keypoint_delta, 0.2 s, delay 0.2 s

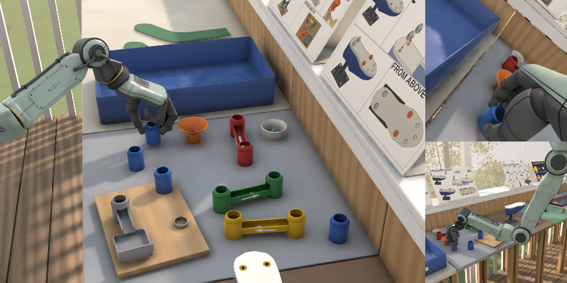R -180 806 1301, 0 100 0, 99 0 15, 30, tips 20 32 148, 30 79 150, 7 82 150, -14 50 70. Base. Camera 857, -2 55 84, 100 3 0

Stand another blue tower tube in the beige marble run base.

R512436451516500504487500498t501524493i499491498m501487495r500501498
